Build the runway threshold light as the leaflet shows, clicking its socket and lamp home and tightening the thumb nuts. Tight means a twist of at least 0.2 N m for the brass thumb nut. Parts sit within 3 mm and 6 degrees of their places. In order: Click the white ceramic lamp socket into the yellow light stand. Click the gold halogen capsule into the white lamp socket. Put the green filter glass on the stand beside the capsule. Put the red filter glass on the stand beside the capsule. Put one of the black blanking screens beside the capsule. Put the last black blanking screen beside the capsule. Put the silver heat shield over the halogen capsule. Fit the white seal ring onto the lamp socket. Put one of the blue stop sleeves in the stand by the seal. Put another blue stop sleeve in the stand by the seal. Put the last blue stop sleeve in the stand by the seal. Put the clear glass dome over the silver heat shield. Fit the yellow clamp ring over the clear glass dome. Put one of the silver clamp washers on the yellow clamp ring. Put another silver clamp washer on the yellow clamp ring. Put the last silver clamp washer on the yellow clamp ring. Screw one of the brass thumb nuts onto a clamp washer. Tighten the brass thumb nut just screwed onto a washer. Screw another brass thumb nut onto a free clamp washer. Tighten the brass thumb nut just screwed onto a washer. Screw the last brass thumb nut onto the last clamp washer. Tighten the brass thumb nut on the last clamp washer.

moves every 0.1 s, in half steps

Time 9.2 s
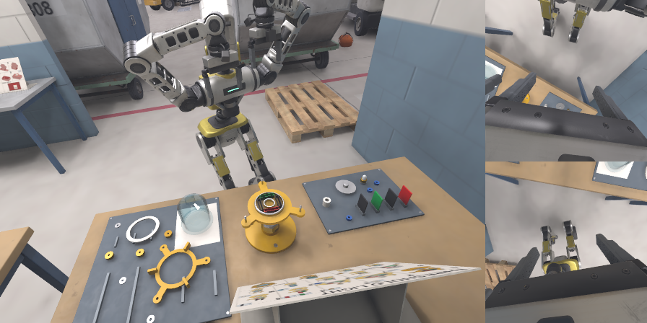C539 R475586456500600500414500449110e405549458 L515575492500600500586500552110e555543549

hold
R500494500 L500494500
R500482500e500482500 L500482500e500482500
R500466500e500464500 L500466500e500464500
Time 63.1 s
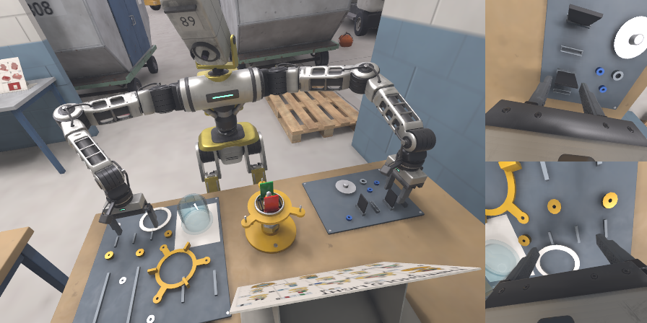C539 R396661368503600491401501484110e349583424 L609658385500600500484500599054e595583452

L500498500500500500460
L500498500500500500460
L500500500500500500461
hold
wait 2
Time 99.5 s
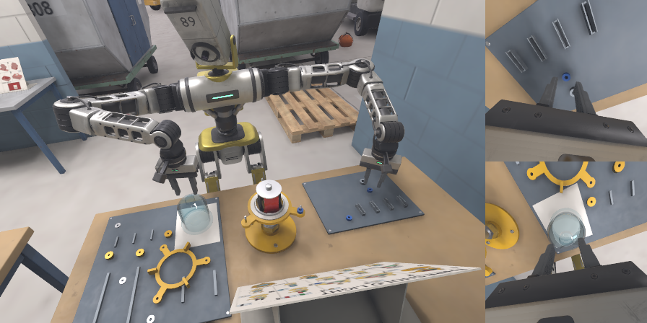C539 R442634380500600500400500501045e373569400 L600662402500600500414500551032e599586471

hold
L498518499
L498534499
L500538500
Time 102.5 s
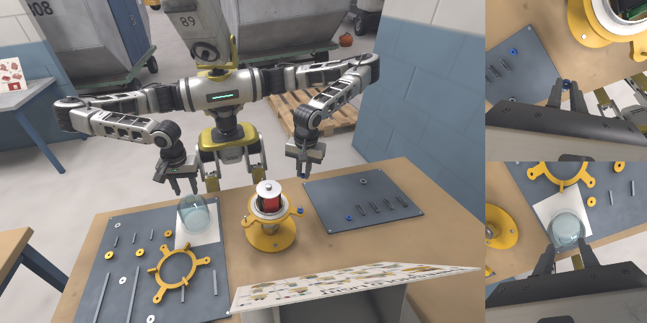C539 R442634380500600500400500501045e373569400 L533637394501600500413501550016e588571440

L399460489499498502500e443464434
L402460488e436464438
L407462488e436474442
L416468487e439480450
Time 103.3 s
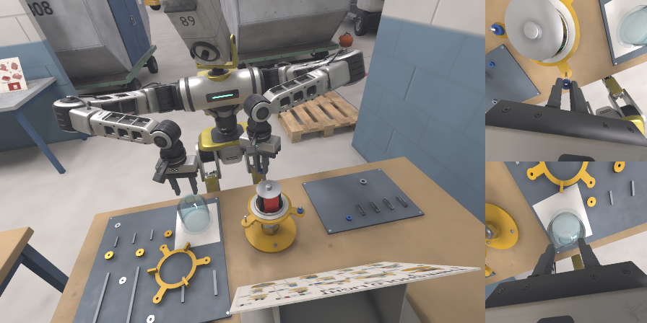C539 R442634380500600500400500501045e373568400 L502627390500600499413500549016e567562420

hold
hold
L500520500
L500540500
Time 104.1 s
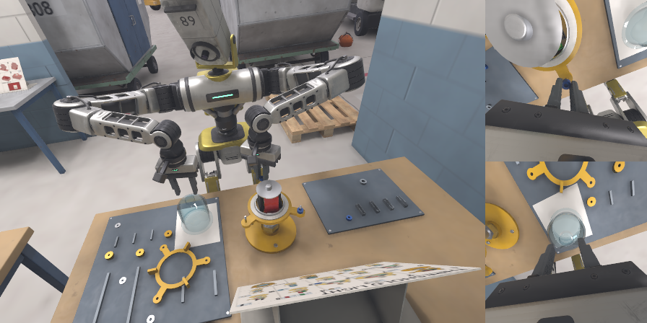C539 R442634380500600500400500501045e373568400 L502635390500600500413500549016e567566419

hold
hold
L500510500
L500520500
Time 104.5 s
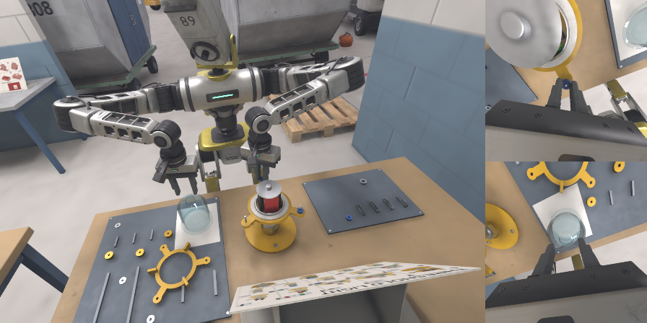C539 R442634380500600500400500501045e373568400 L502636390500600499413500549016e567566418

L500522500
L500520500503500499511
L500512500
L500504500500500500500
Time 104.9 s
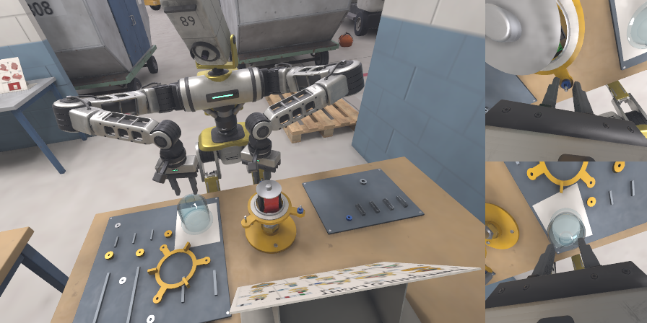C539 R442634380500600500400500501045e373568400 L502639390500600501413500549027e566568417

hold
L500494500
L501472498
L505450498
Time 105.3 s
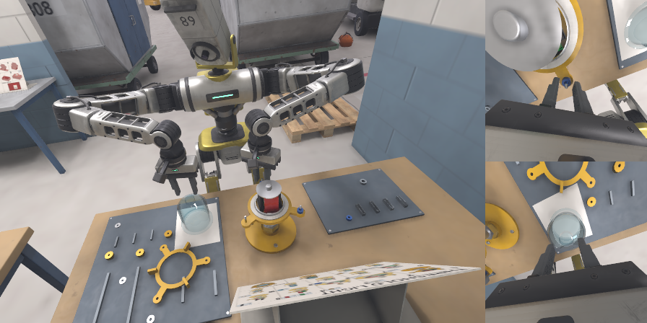C539 R442634380500600500400500501045e373568400 L502635390500600500413500549027e567567418

L530450492
L560464486
L579498481e548506540
L590528478500502500505e548518540
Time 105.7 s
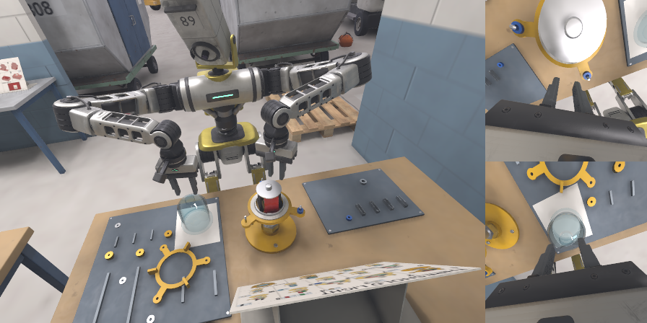C539 R442634380500600500400500501045e373569400 L516631387500600500413500549029e574566425

L592544477
L590548478
L589552479
L590550478
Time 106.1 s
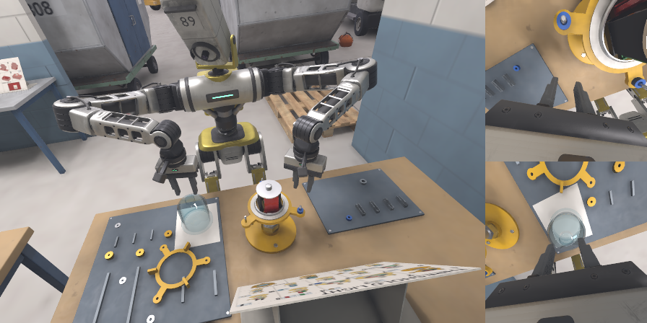C539 R442634380500600500400500501045e373569400 L536642382500600500413500549032e583573433

L590550478
L590550478500502500500
L590552478
L587550479e512518517
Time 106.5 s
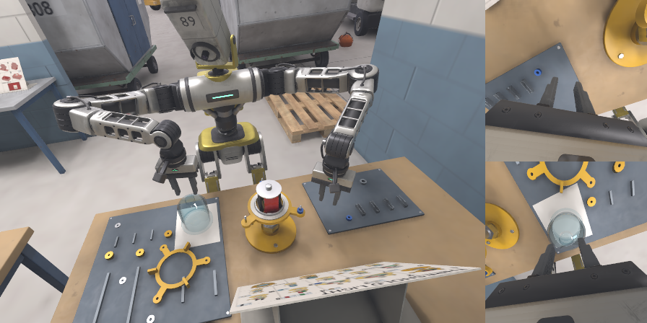C539 R442634380500600500400500501045e373569400 L556653377500600501414499550032e588579438

L582546481
L575540482
L555530486498502499500
L535520490
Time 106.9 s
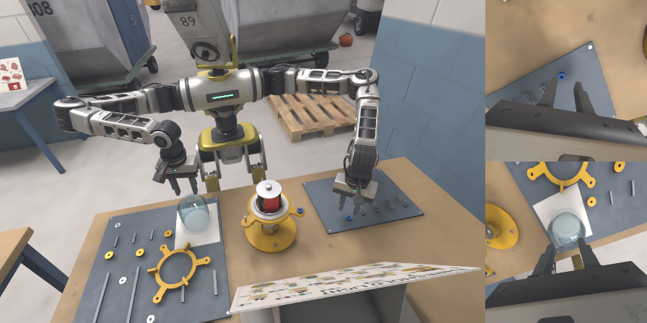C539 R442634380500600500400500501045e373569400 L570661373500600500414500551032e589583439

L518510495
hold
hold
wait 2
L500518500
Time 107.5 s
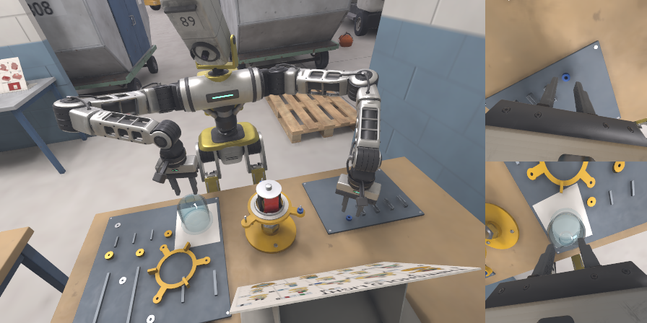C539 R442634380500600500400500501045e373569400 L571662373500600500414500551032e589584439

L500534500
L500538500
L500532500
L499520502
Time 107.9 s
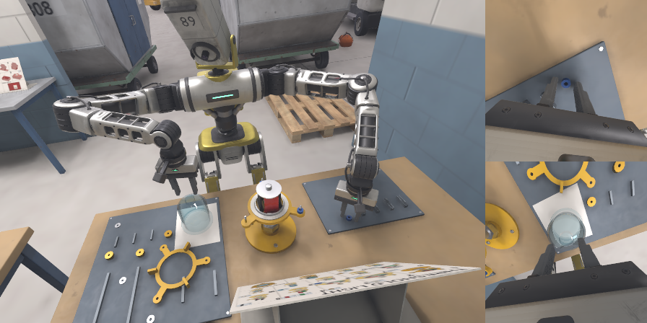C539 R442634380500600500400500501045e373569400 L571669373500600500414500551032e588587437

L500506500
hold
L500500500500500500468
hold
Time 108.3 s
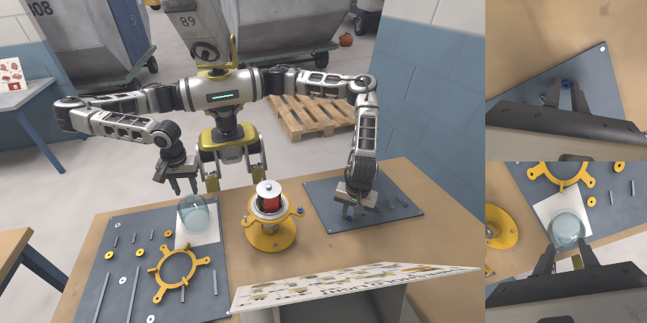C539 R442634380500600500400500501045e373569400 L571670373500600500414500551016e588587437

hold
hold
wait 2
L500488500
L498474499
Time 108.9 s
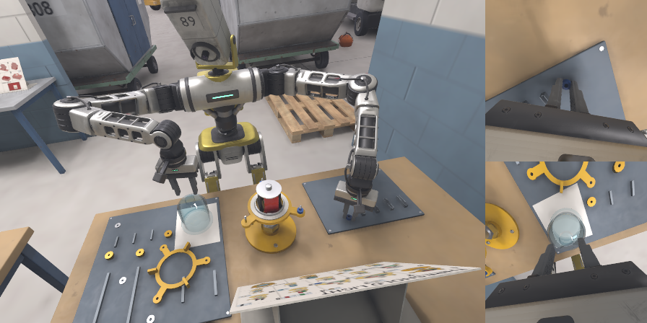C539 R442634380500600500400500501045e373569400 L571668373500600500414500551016e588587438

L478452494
L454434490
L435426483e484466477
L423426480500498500500e477464469
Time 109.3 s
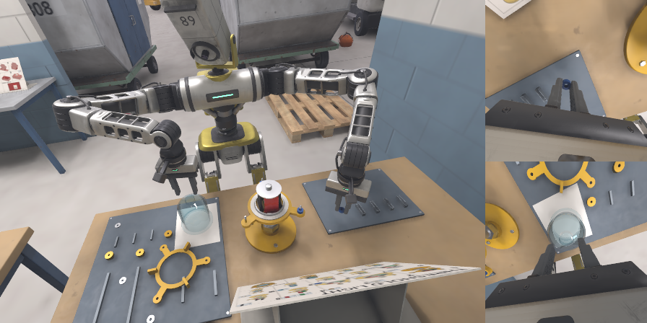C539 R442634380500600500400500501045e373568400 L560654370500600500414500551016e587582436

L419428480e470464464
L420428483
L421426481
L421426481
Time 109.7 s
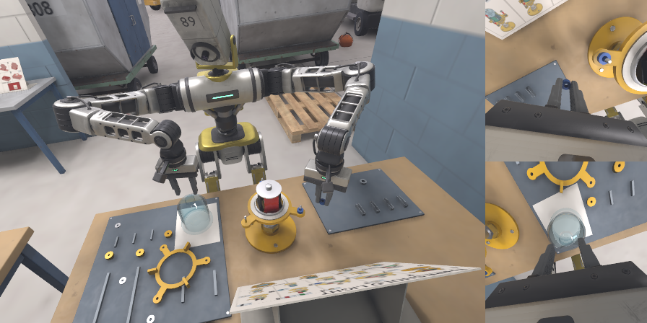C539 R442634380500600500400500501045e373569400 L542638366500600499414500550016e580574429

L421426481502498501500
L421426481
L419428480
L417432479
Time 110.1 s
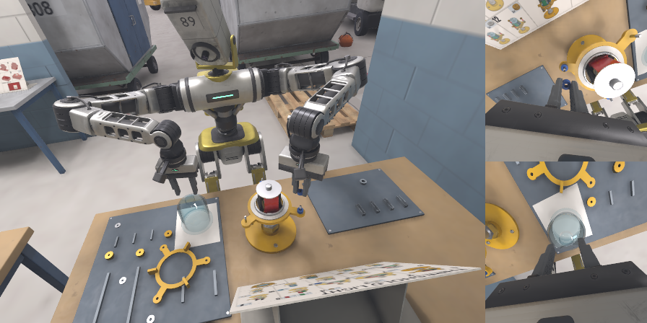C539 R442634380500600500400500501045e373569400 L525622362500600500413500549016e570567420

L410446476
L403464475e421474461
L399492475500498500500
L399516475
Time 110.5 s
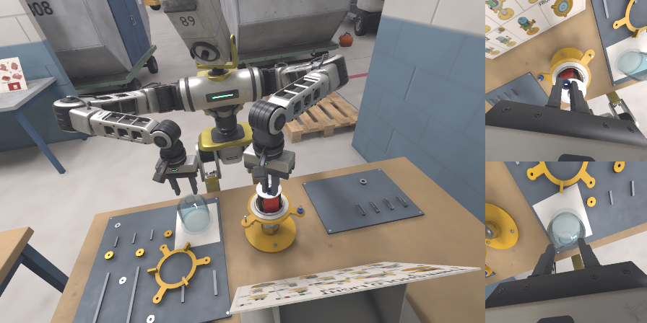C539 R442634380500600500400500501045e373568400 L503616357500600501413500549016e553562412

L409538478
L422546482
L449544487
L473534492
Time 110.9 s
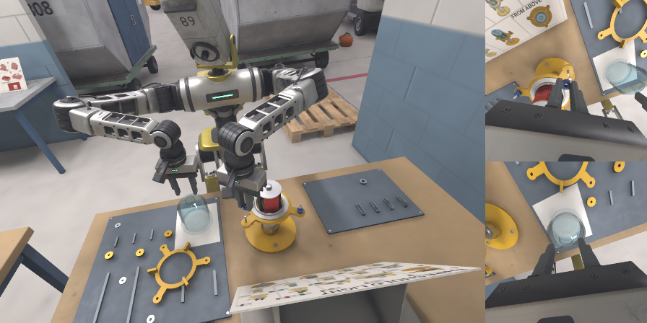C539 R442634380500600500400500501045e373569400 L488625353500600500413500549016e538567406

L488518497
L498506499
hold
hold
L502522501
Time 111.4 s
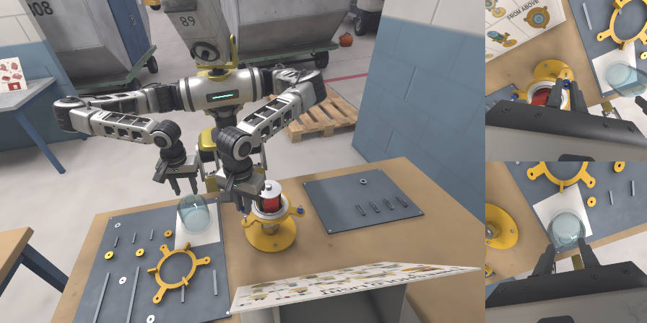C539 R442634380500600500400500501045e373569400 L488627353500600500413500549016e537568405

L502542501
L500542500
L500528500
hold
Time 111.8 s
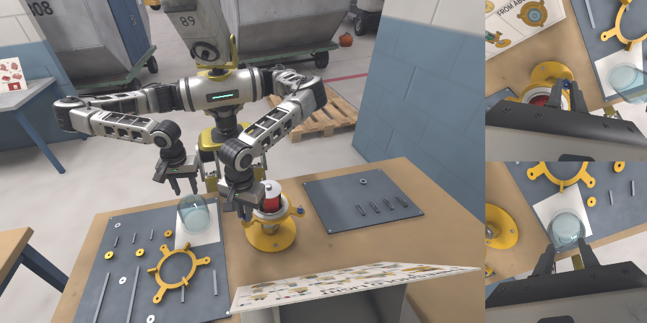C539 R442634380500600500400500501045e373569400 L488635353500600500413500549016e538572405

hold
L500500500
L500500500
R500502500 L500502500
R500516500 L500510500
R501532503 L501520498
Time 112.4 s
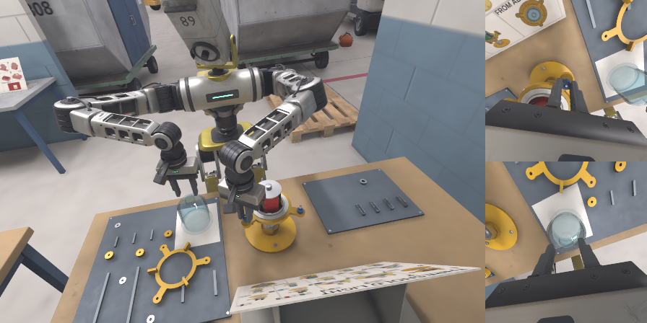C539 R442636380500600500400500501045e373569400 L488637353500600500413500549016e538573404

R501536503 L501522498
R500530500 L501518498498500499511
R500524500 L501512498
R500522500
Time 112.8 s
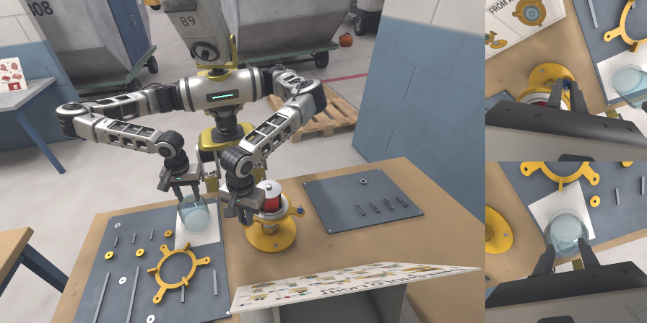C539 R442643380500600500400500501045e373572399 L488640353500600500413500549016e538574404

hold
R500504500
hold
R500500500500500500460
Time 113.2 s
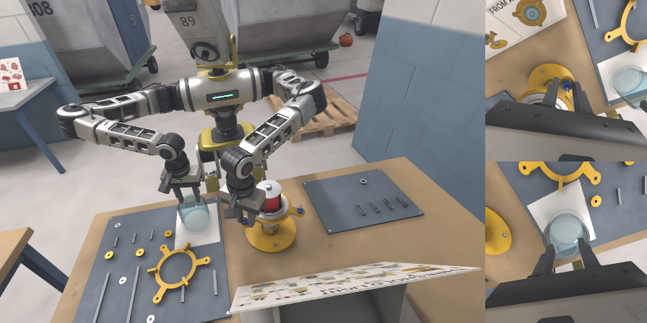C539 R442644380500600500400500501045e374573398 L488640353500600500413500549027e538575404

R500498500500500500460
R500500500500500500467
hold
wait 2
L500472500
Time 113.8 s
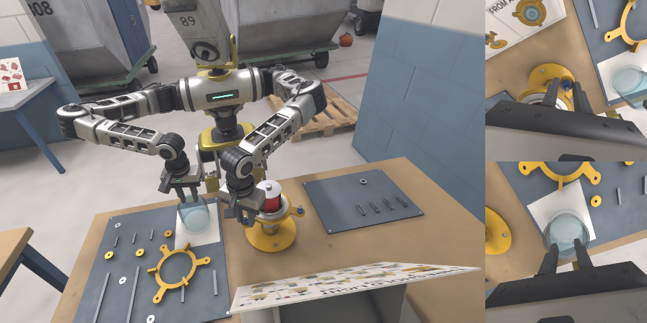C539 R442644380500600500400500501031e373573398 L488639353500600500413500549027e538575404

L504444502
L521428507
R500496500 L542426513
R500482500 L561426520
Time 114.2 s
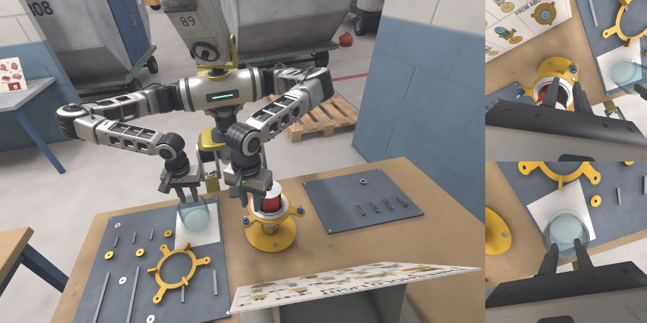C539 R442643380500600500400500501031e373573398 L494624355500600499413500549027e542567407

R502462496e502478505 L575432524
R511442485500504500500 L589452528
R521428470500508500500 L598476530
R529420456500512500500 L603502530e580496546
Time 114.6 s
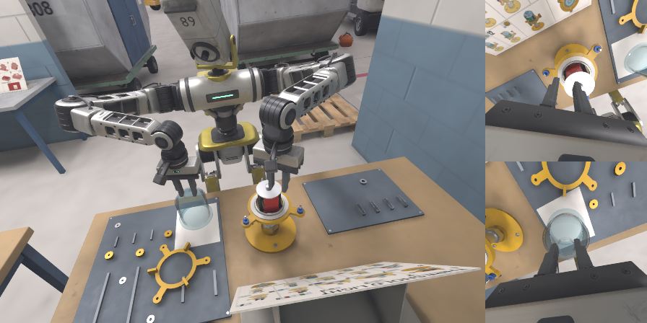C539 R445630376500600501400500506031e376568398 L514615361500600499413500549027e559562415

R534420450500514500500 L602518532e577504549
R537420449497514501500 L601526534e573514551
R537420449497514501500 L602526532
R535420448498514499500 L602524532
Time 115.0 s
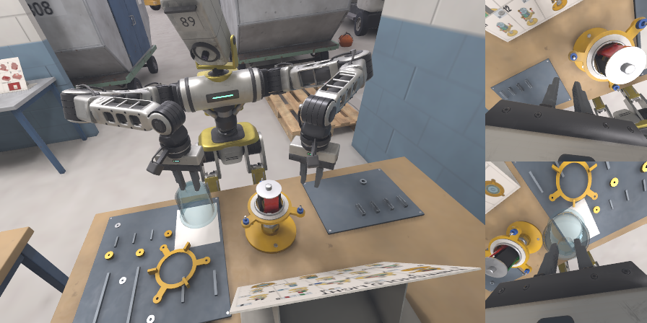C539 R453613364500600500401500517031e386561395 L537620368500600499413500549027e575565426

R535420448500514500500 L602524532
R536420446500514500500 L602524532
R537422449498514499500e568468496 L602524532502500501540
R533428452498514499500e568470501 L597524529502500501540
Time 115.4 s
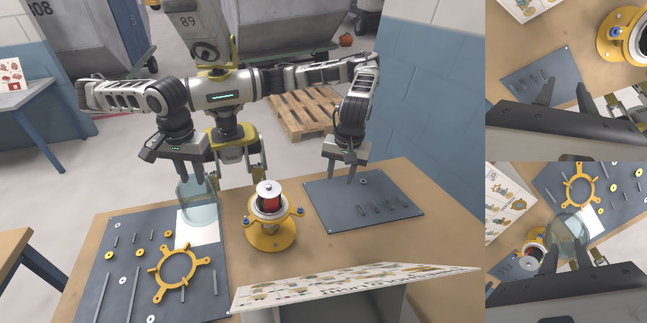C539 R460596353500600501404500527031e400554393 L559626375499600500413499549057e587570439

R529436456498512499500 L587522527501500498540
R520452467498508499500 L563516520501500498540
R512466479500506500500 L542510513500498500529
R505482489500504500500 L521504507
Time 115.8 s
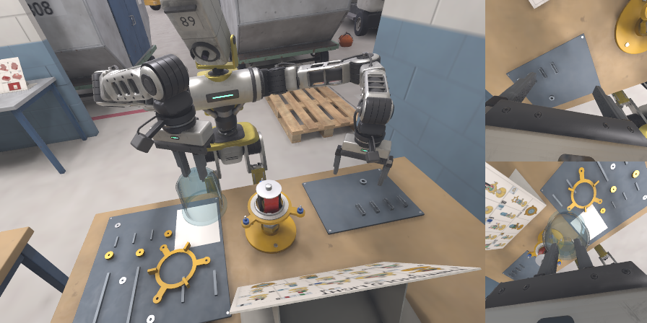C539 R464587347500600501405500533031e412551393 L572629379499600500412499548110e592574447

hold
hold
hold
hold
hold
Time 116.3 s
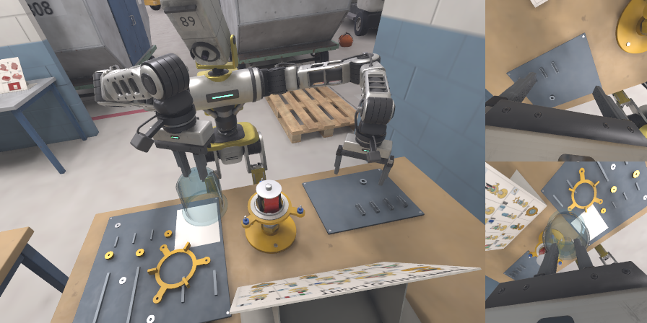C539 R465587346500600500405500533031e413551393 L572629379500600500412500548110e592574448

B499500504
B495500516
B490500533
R505496504 L503500503 B485499549
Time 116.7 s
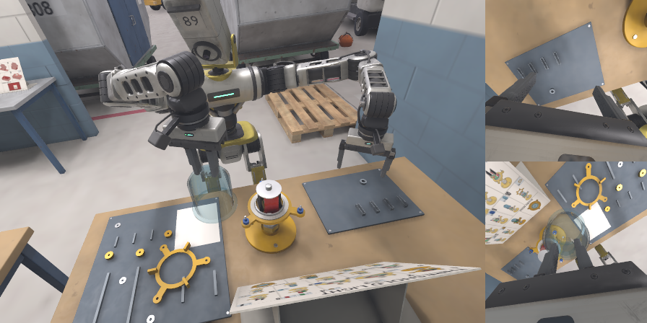C539 R473587349500600501403500526031e417551393 L578629389500600500409500542110e593574456

L503500503 B482499559
B481499564
B481499565
B482499561
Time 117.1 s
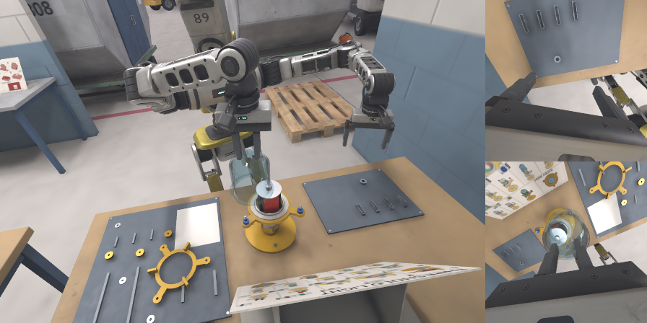C539 R497587361500600500400500507031e433551393 L592629420500600500403500523110e594574489

B485499551
B489499536
B494500519
L499500497
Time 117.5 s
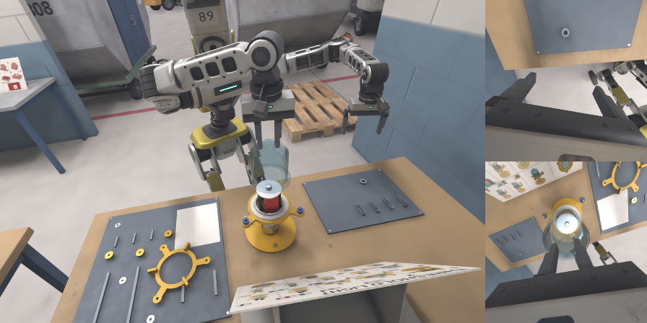C539 R507587369500600500400500497031e442551394 L596629437500600500401500514110e591574508

R497498497 L499500497
hold
hold
hold
hold
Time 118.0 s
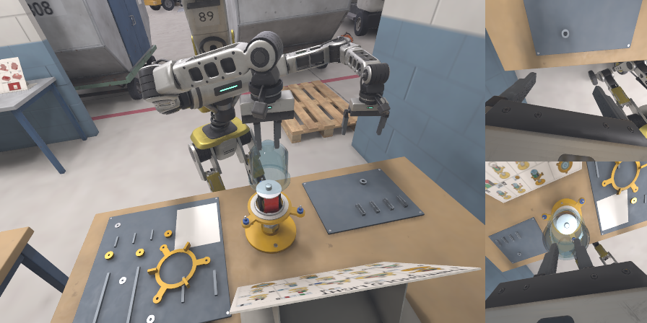C539 R506587368500600500400500498031e442551394 L596629436500600500401500514110e591574508

hold
R497506501
R496518500
R496532498
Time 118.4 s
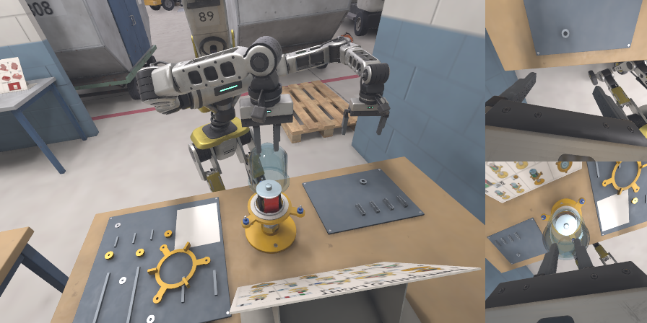C539 R506590368500600500400500498031e441552393 L596629436500600500401500514110e591574508

R498540499
R499546502
R499546502
R500548500
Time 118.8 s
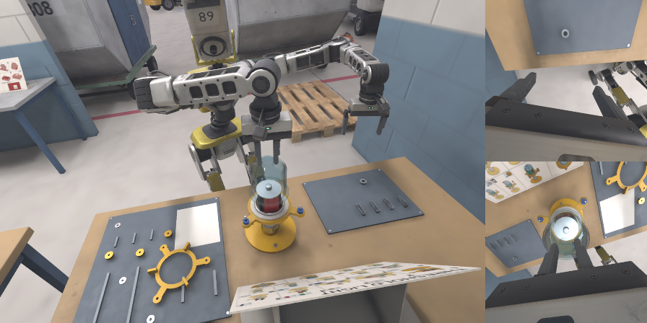C539 R506601368500600500400500498031e438556390 L596629436500600500401500514110e591574508

R500546500
R499542502
R499536502
R500530500
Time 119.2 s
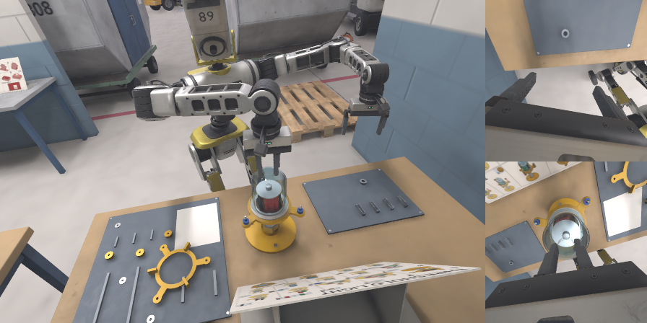C539 R506610368500600500400500498031e436560388 L596629436500600500401500514110e591574508

R500522500
R500510500
hold
hold
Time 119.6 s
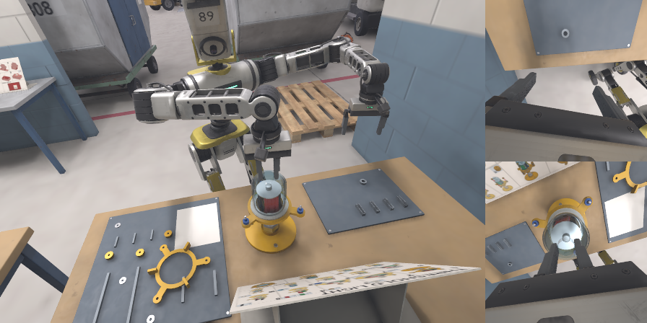C539 R506612368500600500400500498031e436561388 L596629436500600500401500514110e591574508

R500502500500500500510
R499502502500500500509
R499500502
R500490500
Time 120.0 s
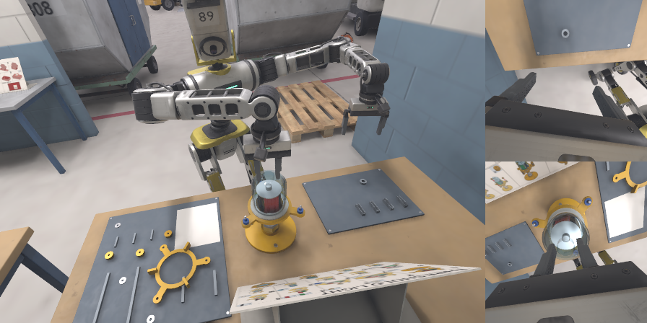C539 R506612368500600500400500498040e436562388 L596629436500600500401500514110e591574508

R500478500
R500472500
R496468498
R468470492500504500500e472480503
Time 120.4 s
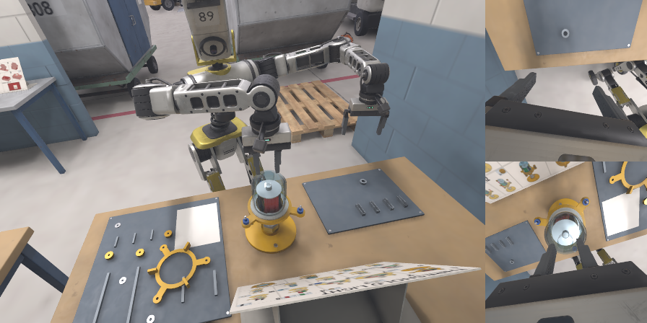C539 R505606368500600500400500498040e436559388 L596629436500600500401500514110e591574508

R436478486498510499500
R416502481498514499500
R412528481498514499486
R416552481498514499500
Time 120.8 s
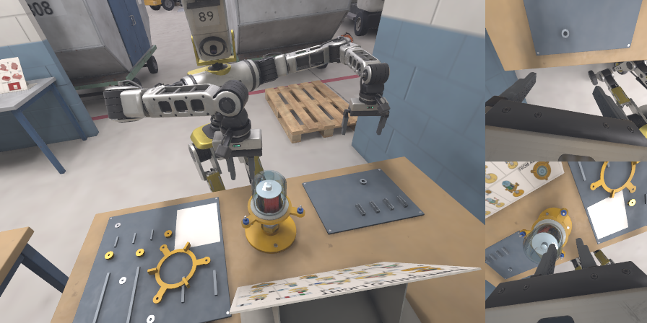C539 R487608364501600498400501508026e420559387 L596629436500600500401500514110e591574508

R422566482500514500500
R426574483500512500500
R428576484500510500500e435530503
R430574485498510499500
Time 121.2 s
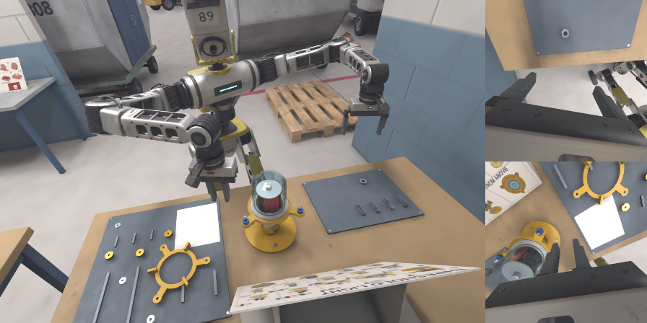C539 R470625360502600498401502517026e404566387 L596629436500600500401500514110e591574508

R431574483498512499500
R429576482501512498500
R428576484501512498500
R430574485498510499500
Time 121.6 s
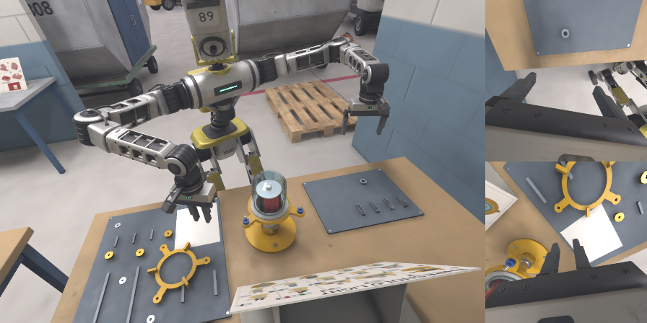C539 R455641357503600497403503526026e390574389 L596629436500600500401500514110e591574508

R430572485498510499500
R434568485498510499500
R442562487498510499500
R459546490500508500500
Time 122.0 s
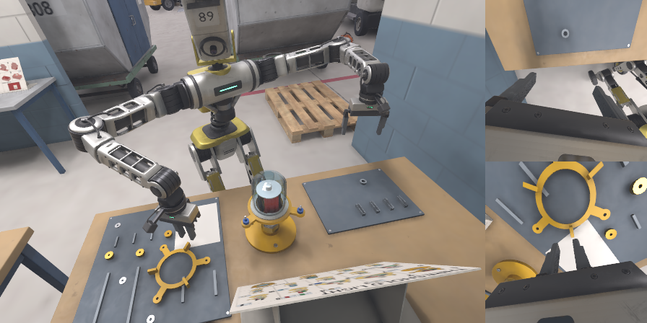C539 R441656354503600496406504533026e381581393 L596629436500600500401500514110e591574508

R472530494500504500500e488504508
R486516498500502500500
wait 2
R500498500
R500500500
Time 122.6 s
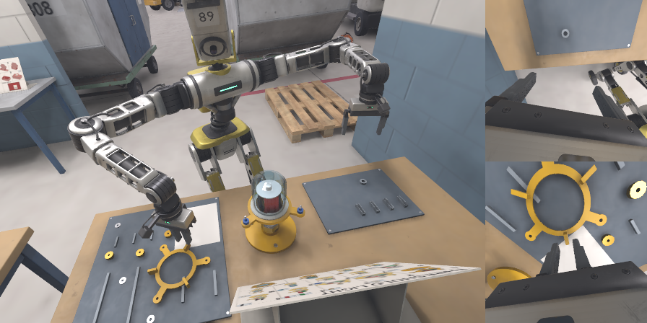C539 R438659353503600496406504534026e380582394 L596629436500600500401500514110e591574508

R502514501498500499500
R504530502
R501532503
R500528500
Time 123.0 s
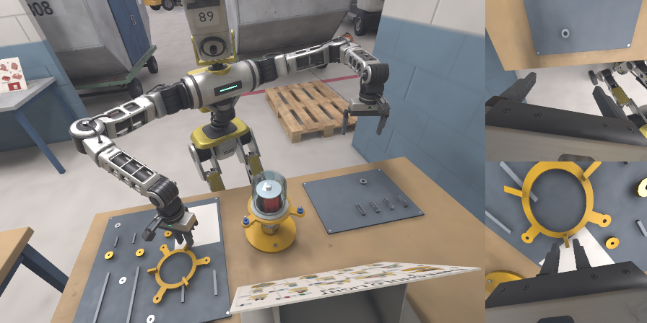C539 R439664353503600495406505534026e380583393 L596629436500600500401500514110e591574508

R500524500
R500520500
hold
R500502500499500502500
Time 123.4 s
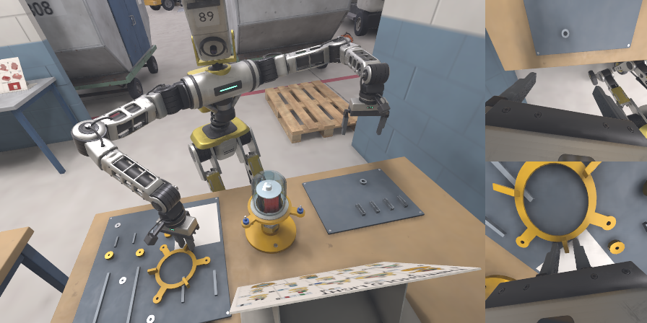C539 R439668353503600496406505534026e381584393 L596629436500600500401500514110e591574508

R500500500499500502474
R500500500500500500500
hold
hold
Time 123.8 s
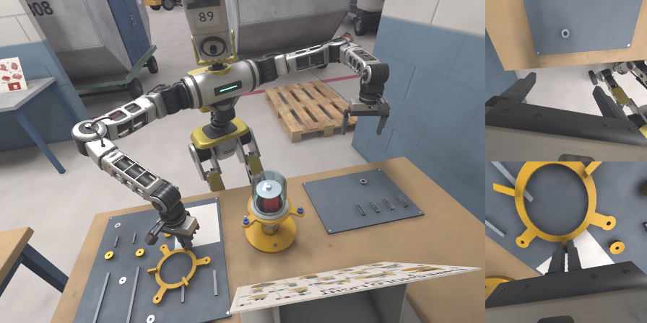C539 R439668353503600495406504534007e382584393 L596629436500600500401500514110e591574508

hold
hold
R500488500
R502474501
R515452509500504500500
